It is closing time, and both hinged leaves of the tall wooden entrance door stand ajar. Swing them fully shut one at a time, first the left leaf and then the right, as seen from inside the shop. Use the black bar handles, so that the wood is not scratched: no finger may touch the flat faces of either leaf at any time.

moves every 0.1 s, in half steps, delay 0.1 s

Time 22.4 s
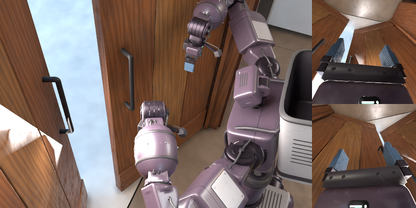C551 R547756511500600499461499408094e592725584 L503759410500600500461500408094e515729326

hold
R502492498e494506499 L502492500
R504478499502500502500e490514499 L504478499502500502500e498498500
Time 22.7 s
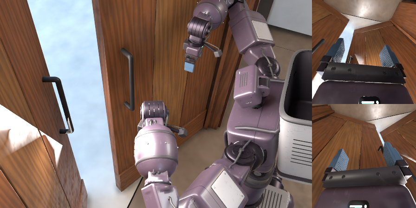C551 R547756511500600499461499408094e591726584 L503759410500600500461500408094e515729326

R506460497e491510495 L506460497e498492502
R506448497e495500489 L506450497e498488504
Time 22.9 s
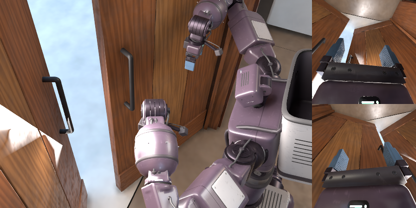C551 R548750510499600500461499408094e590727583 L504753409499600500461500408094e515728326

R504442499500500500500e494496487 L502442498500500500500e493484511
R496450501e496492487 L498448502e493486511
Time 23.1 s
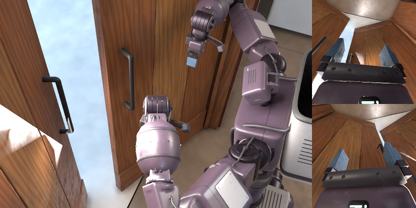C551 R548745510499600500461499408094e590726582 L505748409498600501461500408094e515726327

R496460501e498488488 L498460502e494488511
R498466500e501486490 L498466500e497486508
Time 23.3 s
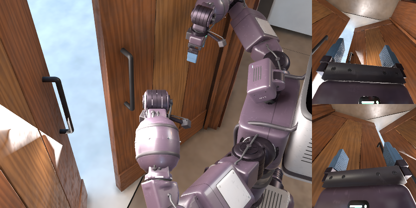C551 R548741511499600500461499408094e590725580 L504743409499600500461500408094e514725328

R500468500e501488490 L498468500e497486510
R498466502e499488490 L498466502e494488511
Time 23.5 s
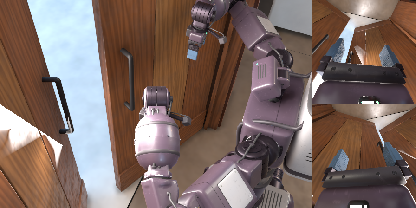C551 R548737510499600500461499408094e590723579 L504740409499600500461500408094e514724329

R496468501e497490490 L496470503e493492511
R496474499498500498500e495494489 L498474502498500498500e492496513
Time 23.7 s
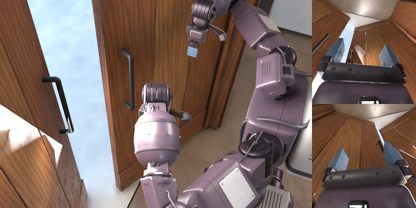C551 R547733511499600500461499408094e589722578 L504736410499600500461500408094e513723330

R496482501e497500492 L496482501e493500511
R498496502e493510493 L498494502e493510509
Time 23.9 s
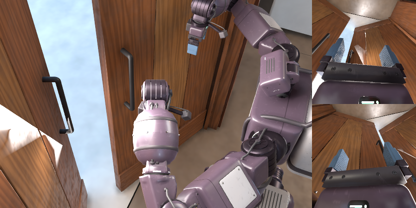C551 R547731511500600499461499408094e589722577 L503734410500600500461500408094e512723331

L498502502e496510503
Le498506500
